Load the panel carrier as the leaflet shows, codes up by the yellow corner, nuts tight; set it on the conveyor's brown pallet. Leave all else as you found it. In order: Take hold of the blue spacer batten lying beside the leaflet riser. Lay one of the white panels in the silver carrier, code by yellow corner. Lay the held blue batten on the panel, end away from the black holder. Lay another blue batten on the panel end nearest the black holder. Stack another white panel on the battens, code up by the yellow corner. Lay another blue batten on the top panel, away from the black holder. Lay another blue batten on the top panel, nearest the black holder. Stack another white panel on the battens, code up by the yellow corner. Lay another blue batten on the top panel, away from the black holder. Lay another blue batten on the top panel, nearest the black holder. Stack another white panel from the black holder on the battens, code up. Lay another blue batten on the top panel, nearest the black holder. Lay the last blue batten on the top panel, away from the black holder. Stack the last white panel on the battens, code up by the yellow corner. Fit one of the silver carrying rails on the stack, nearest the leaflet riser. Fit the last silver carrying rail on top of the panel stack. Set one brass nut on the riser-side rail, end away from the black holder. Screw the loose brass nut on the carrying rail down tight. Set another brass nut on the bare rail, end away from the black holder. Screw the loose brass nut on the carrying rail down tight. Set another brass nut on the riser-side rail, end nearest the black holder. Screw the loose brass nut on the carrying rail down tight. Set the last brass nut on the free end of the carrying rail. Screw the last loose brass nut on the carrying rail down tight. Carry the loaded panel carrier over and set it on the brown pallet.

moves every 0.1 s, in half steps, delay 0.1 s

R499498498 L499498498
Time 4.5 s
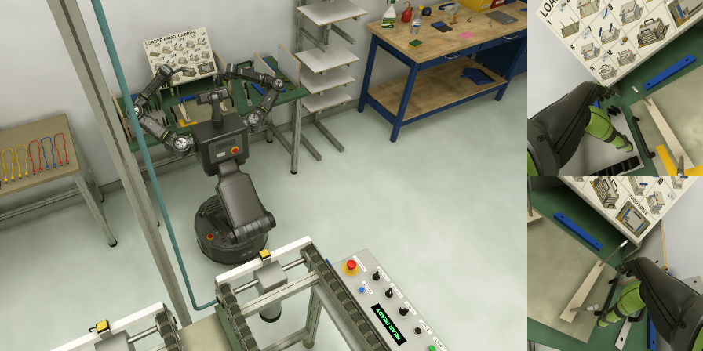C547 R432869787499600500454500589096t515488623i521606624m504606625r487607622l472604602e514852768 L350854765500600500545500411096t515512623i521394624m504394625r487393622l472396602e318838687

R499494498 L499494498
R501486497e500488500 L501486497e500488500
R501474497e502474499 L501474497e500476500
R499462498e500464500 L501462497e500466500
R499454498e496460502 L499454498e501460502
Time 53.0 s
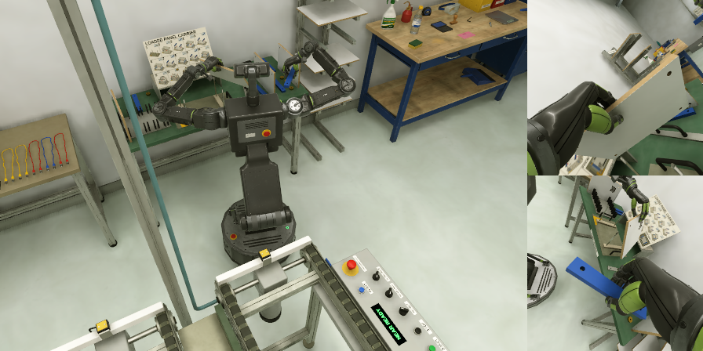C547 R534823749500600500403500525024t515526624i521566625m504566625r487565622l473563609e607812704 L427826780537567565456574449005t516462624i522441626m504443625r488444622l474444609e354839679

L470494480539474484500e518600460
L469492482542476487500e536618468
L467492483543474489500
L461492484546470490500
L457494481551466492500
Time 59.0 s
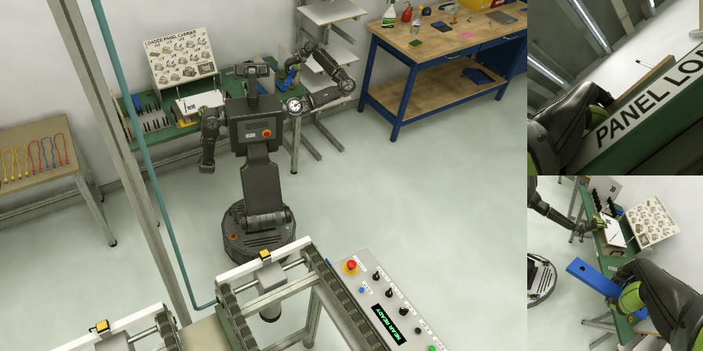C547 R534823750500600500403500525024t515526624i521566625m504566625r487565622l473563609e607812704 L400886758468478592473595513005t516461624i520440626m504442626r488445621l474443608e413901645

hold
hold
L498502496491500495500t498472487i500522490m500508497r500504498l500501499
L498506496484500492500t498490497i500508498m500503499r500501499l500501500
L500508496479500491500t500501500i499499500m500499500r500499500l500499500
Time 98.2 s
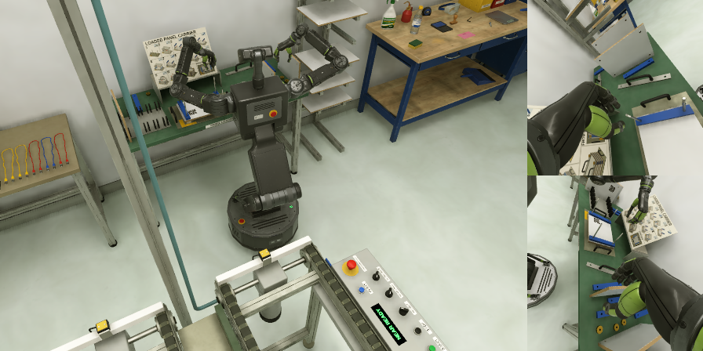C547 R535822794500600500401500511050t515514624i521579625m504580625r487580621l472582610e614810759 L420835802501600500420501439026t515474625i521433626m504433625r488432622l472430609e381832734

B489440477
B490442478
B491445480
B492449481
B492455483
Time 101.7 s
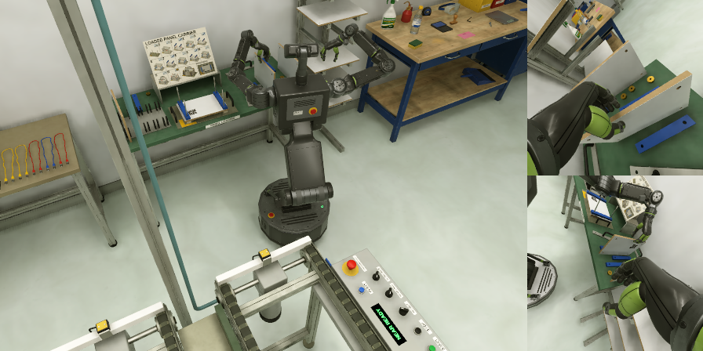C547 R597822794500600500403500524050t515514624i521579625m504580625r487580621l472582610e671810749 L496852840500600500410500456028t515475625i521432626m504432625r488431622l472429609e454834767

L498544496
L498534496
L498518496
hold
hold
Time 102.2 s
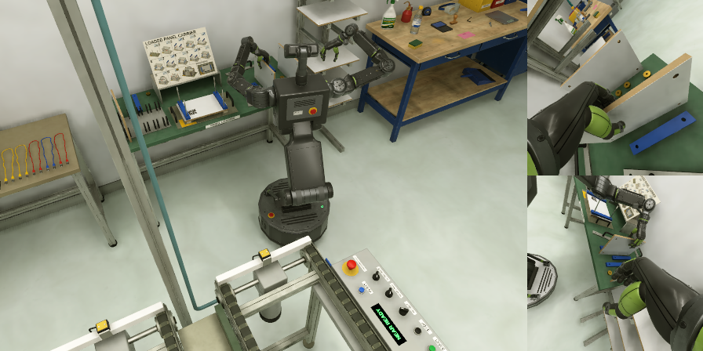C547 R597822794500600500403500524050t515514624i521579625m504580625r487580621l472582610e671810749 L496860840500600500410500456028t515475625i521432626m504432625r488431622l472429609e453839765

L499496498
Lt500494500i500506500m500505500r500505500l500505500
hold
Lt500494500i500506500m500505500r500505500l500505500
Lt500495500i500506500m500505500r500505500l500505500
Lt500495500i500506500m500505500r500505500l500505500
Lt500495500i500507500m500505500r500505500l500505500
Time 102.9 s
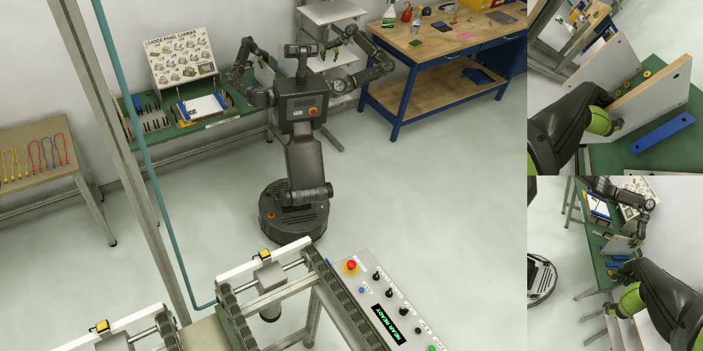C547 R597822794500600500403500524050t515514624i521579625m504580625r487580621l472582610e671810749 L496860840500600500410500456013t515467625i521440626m504439625r488438622l472436609e453839765

Lt500499500m500505500r500505500l501505500
Li500501499m500505500r500505500l501505500
Lt501489496i500507497m500502499r500507500l500507500
Lt503470488i499515494m500504497
Lt506457477i498522490m501508495r500506497
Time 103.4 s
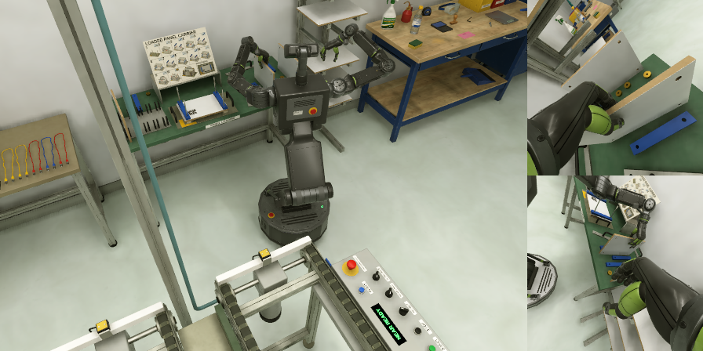C547 R597822794500600500403500524050t515514624i521579625m504580625r487580621l472582610e671810749 L496860840500600500410500456008t515467625i521444625m504443625r488444623l472445609e453839765

Lt507454474i498524489m501510495r501508496l501503499
Lr501509496l502504499
Li497524488r501508497
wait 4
L497500499
hold
hold
L497472499
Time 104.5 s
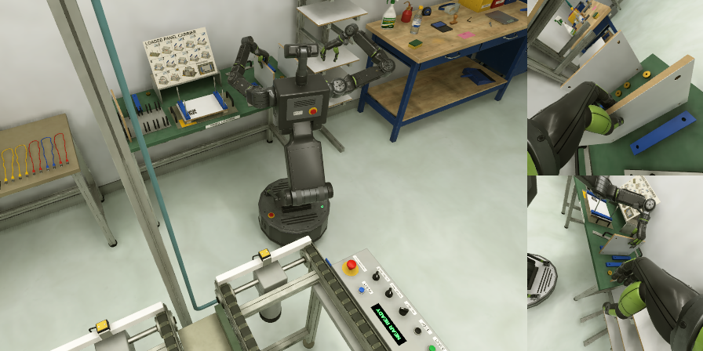C547 R597822794500600500403500524050t515514624i521579625m504580625r487580621l472582610e671810749 L496860840500600500410500457006t515465625i521445626m504444625r487445622l472446610e454839765

L497442497m500508496r502509496
L495422493503496497500
L487418484506492493500t503458475i498529486m500509496r501505498l499500500e480468493
L468422470512484487500
L449430456519474477500
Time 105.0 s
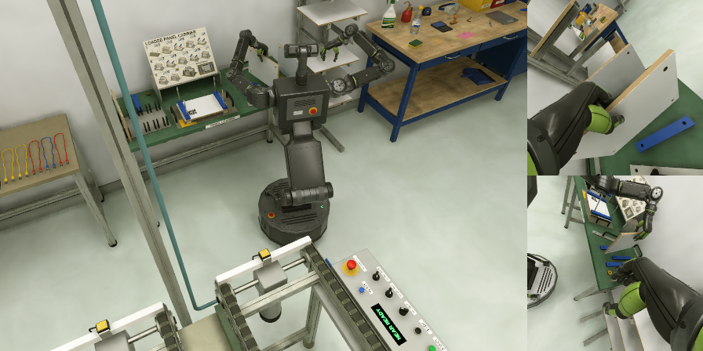C547 R597822794500600500403500524050t515514624i521579625m504580625r487580621l472582610e671810749 L493843837505600504413507451005t518463624i521442627m504444625r488447622l473449609e449833764

L432436446525466470500
L423440439530462468500
L420448431535462468500t501459476i498530485m501509495r501506497
L422460426535466470500
L421476424537470474500
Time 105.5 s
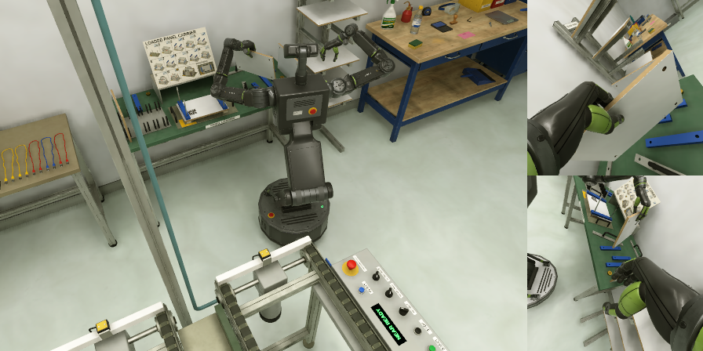C547 R596822794500600500403500524050t515514624i521579625m504580625r487580621l472582610e671810749 L474829822526589538441545433005t518462624i521441627m504444625r488447622l473448609e426846736

L422490426538474478500e444528343
L432496435534480484500e460514350
L446498447530486488500e482514382
L453498454526488489500t500460476i498531484e506540415
L450500453528486490500e532582437
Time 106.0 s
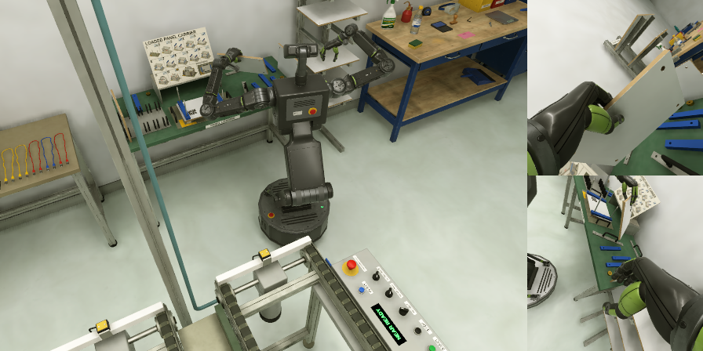C547 R596822794500600500403500524050t515514624i521579625m504580625r487580621l472582610e671810749 L456828807528569567462572442005t518462624i521441627m504444625r488447622l472448609e418853701

L439500445535482490500e556606442
L428502436539478488500
L421502429542476491500t499460477l501501499
L418506426544476492500
L418514428546474496500
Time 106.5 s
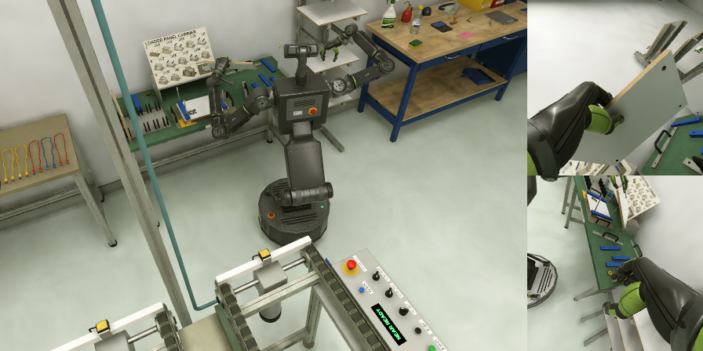C547 R596822794500600500403500524050t515514624i521579625m504580625r487580621l472582610e671810750 L437827790516538591478591465005t518463624i522441627m504444625r488447622l473448609e438881688

L420522431547472498500
L423536434544470501500t498460477l502502500
L427546437543468504500
L430552440542466507500e599540550
L433554443540466507500e577526557
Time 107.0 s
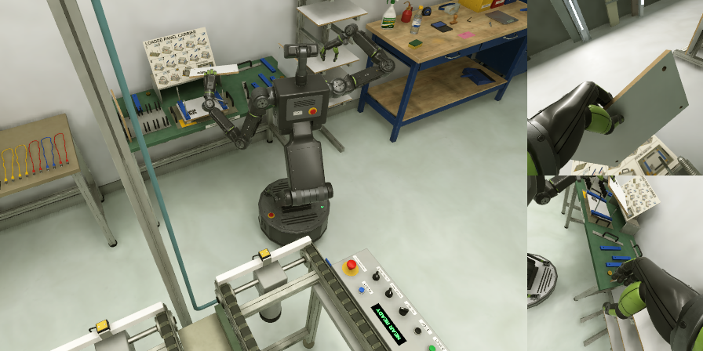C547 R596822794500600500403500524050t515514624i521579625m504580625r487580621l472582610e671810750 L415836772487500599480598497005t518463624i522441627m504444625r488447622l473448609e468899695

L434558445539468510500e558514567
L442558453535472512500t497460477l501502499
L459556469525480509500
L479548485518488506500
L494526496
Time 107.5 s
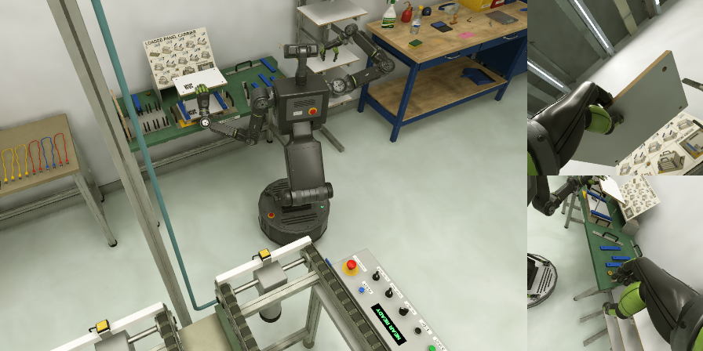C547 R596822794500600500403500523050t515514624i521579625m504580625r487580621l472582610e671810750 L400850760466475591471594515005t517463624i522441627m504444625r488447622l473448609e477900708

hold
L503496501503500501500t496460477l502502499
hold
L502502499
L501518497498500501500
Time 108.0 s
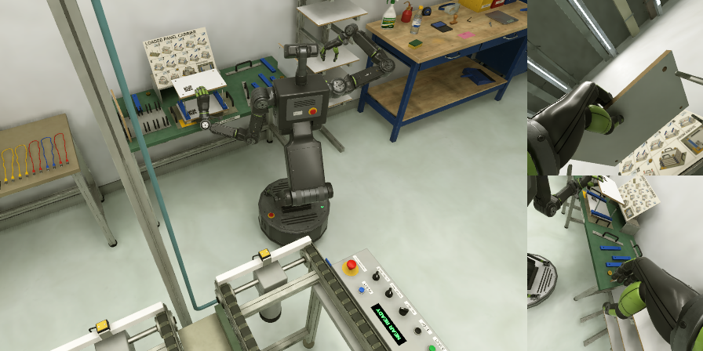C547 R596822794500600500403500524050t515514624i521579625m504580625r487580621l472582610e671810750 L400851760465474590471594516005t517463624i522441627m504444625r488447622l473447609e477900709

L500528496496500502500
L500518496
Lt495460477
hold
hold
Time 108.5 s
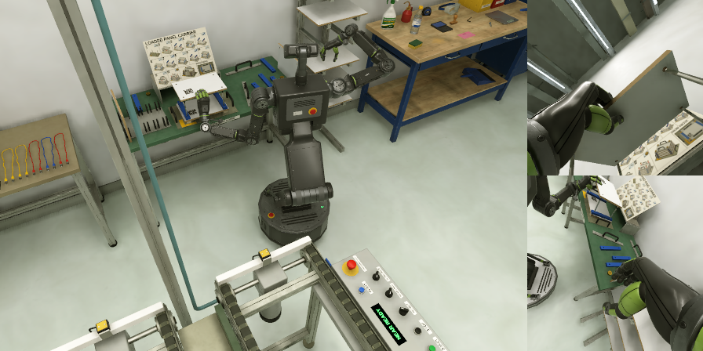C547 R596822794500600500403500524050t515514624i521579625m504580625r487580621l472582610e671810750 L400856760465476591471595514005t517463624i521441627m504444625r488447622l473447609e477900707

hold
hold
L503494501
hold
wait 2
L499498498
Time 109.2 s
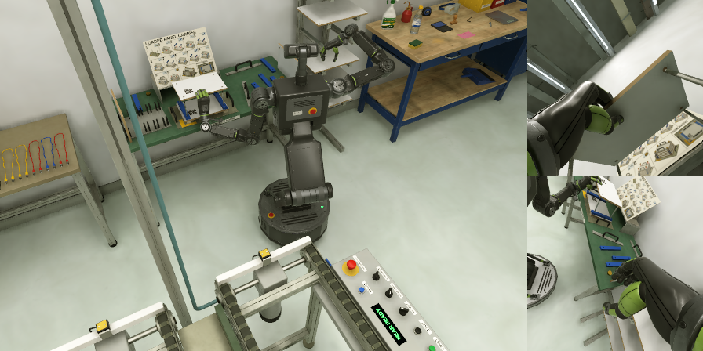C547 R596822794500600500403500524050t515514624i521579625m504580625r487580621l472582610e671810750 L400855760466476591470595514005t517463624i521441627m504444625r488447622l473447609e478901707

L498500496
L498500496
L498500496
L499502498502502499500
L502506499
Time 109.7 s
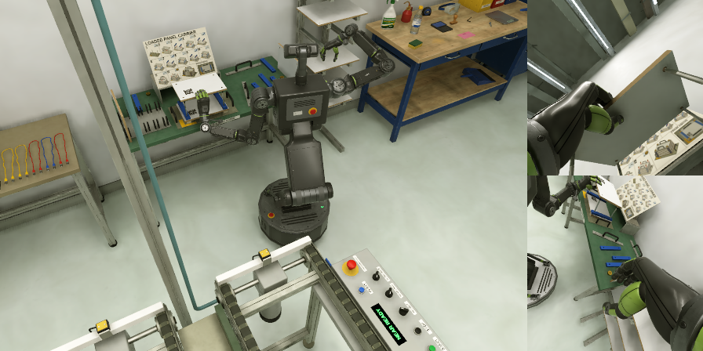C547 R596822794500600500403500524050t515514624i521579625m504580625r487580621l472582610e671810750 L400857760466477591471595514005t517463624i521441627m504444625r488447622l473447609e477900707

L502508499503500501500t495461478r501508496
L501508497
hold
hold
hold
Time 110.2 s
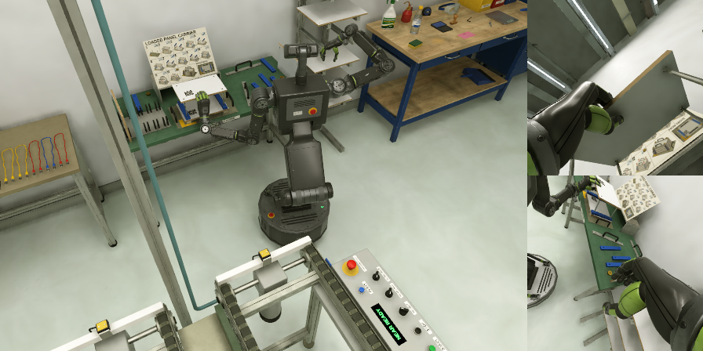C547 R596822794500600500403500524050t515514624i521579625m504580625r487580621l472582610e671810750 L400859760466476591471595514005t516463624i521442627m504444625r488447622l473447609e478901707

L501494502497500499500
L501494502494500496500
L500506500495500498500
L500520500
L500526500e501500493
